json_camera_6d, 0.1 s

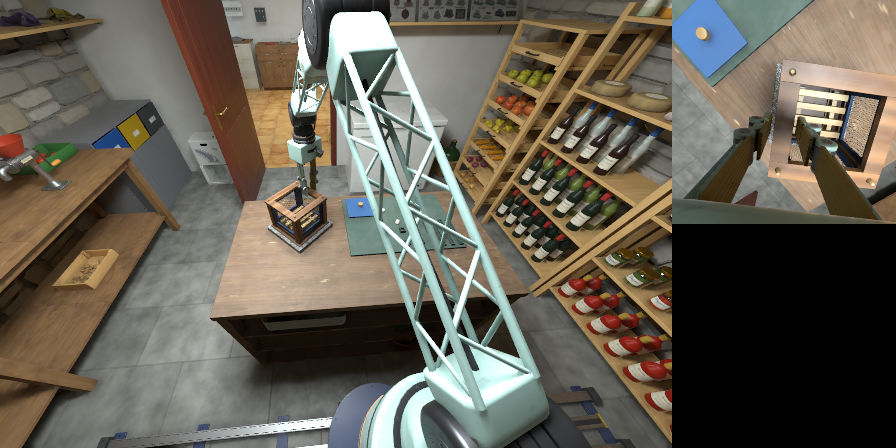R -128 -171 1062, -1 69 72, -64 55 -53, 42. Base. Head -5 47. Camera 1707, 0 -69 -73
{"arm": {"position": [-0.128, -0.171, 1.062], "rotation": [0.764, 0.471, -0.440, -0.645, 0.549, -0.532], "gripper": 0.042}, "base": [0.000, 0.000, 0.000], "head": [-0.080, 0.816]}

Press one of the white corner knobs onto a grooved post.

{"arm": {"position": [-0.124, -0.193, 1.041], "rotation": [0.764, 0.471, -0.441, -0.645, 0.548, -0.532], "gripper": 0.038}, "base": [0.000, 0.000, 0.000], "head": [-0.082, 0.816]}
